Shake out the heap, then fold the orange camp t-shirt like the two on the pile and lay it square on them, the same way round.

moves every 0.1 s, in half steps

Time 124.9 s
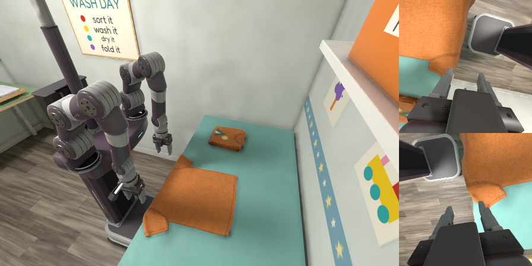C539 R431692365500600500596500473060e433564365 L453692439500600499404501527059e454565439

hold
B508500500
B522501500
B537502501
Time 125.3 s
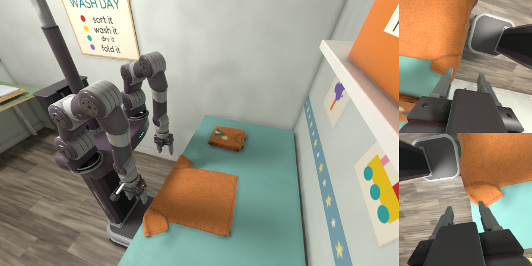C539 R435691364501600500596499473060e436564364 L457691438501600499404501527059e458565438

B547503501
L510502499501500502500 B554503501
B551502500
B544502500
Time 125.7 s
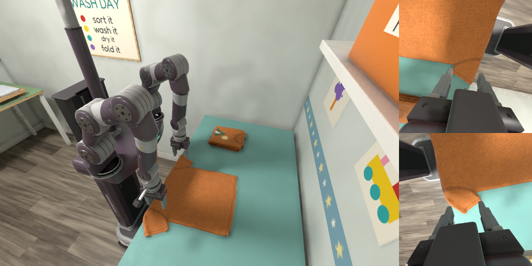C539 R458692358500600500596500473060e456564358 L480692432500600500404500527059e478565433

B530501501
hold
hold
hold
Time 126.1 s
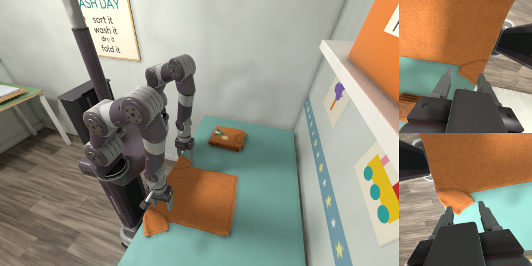C539 R462692357500600500596500474060e464564356 L484692431500600500404501526059e485565431

hold
hold
hold
hold
